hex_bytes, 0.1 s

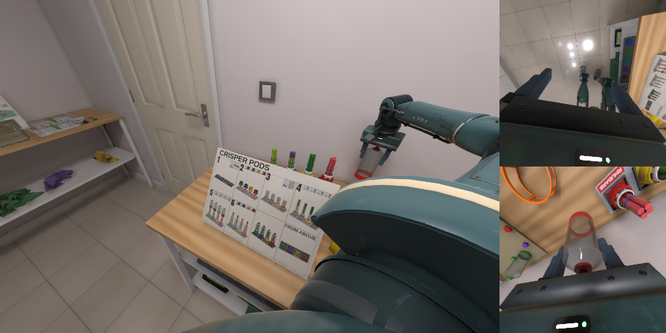R 475 352 543, 15 98 13, -68 1 74, 58. L -469 184 92, 0 100 0, 75 0 66, 110. Base. Head -41 36. Camera 570, 0 58 81, 100 0 0

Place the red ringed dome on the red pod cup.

7EA8F77247D87FD751842800800800800800800000800800800800800
